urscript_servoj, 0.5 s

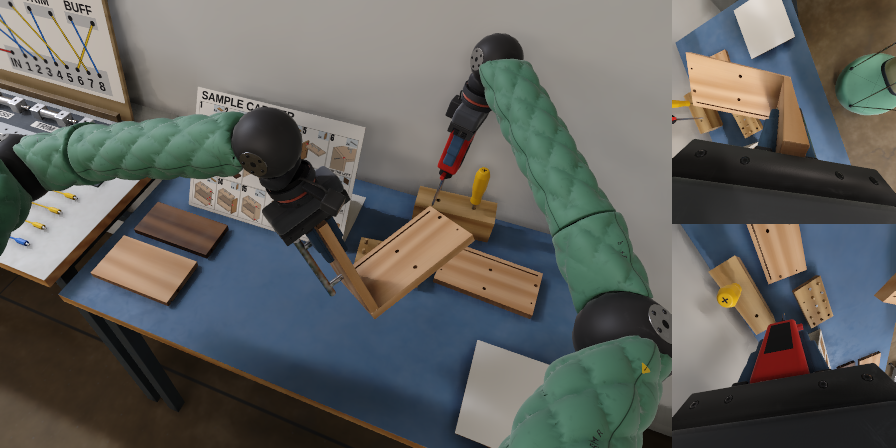R joints 75 25 -63 66 80 -103 -43, 969 -160 267, -13 15 -98, -98 15 15, 42. L joints 72 33 -66 126 83 -86 -38, 597 -45 342, 5 -41 -91, -80 53 -28, 16. Torso joints 754. Base. Camera 181 -216 931, 60 24 -76, 37 -93 0
servoj([1.3044, 0.4424, -1.0927, 1.1571, 1.3884, -1.7995, -0.7527]) # right
rq_move(158) # right
servoj([1.2564, 0.5802, -1.1520, 2.1959, 1.4447, -1.4933, -0.6691]) # left
rq_move(218) # left
set_torso([0.754])
set_base([0.000, 0.000, 0.0000])

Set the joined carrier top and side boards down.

servoj([1.3547, 0.3607, -1.1949, 1.0273, 1.2485, -1.7036, -1.0448]) # right
rq_move(181) # right
servoj([1.2783, 0.5078, -1.3341, 2.1488, 1.3932, -1.6024, -1.1932]) # left
rq_move(255) # left
set_base([0.000, 0.000, -0.0001])
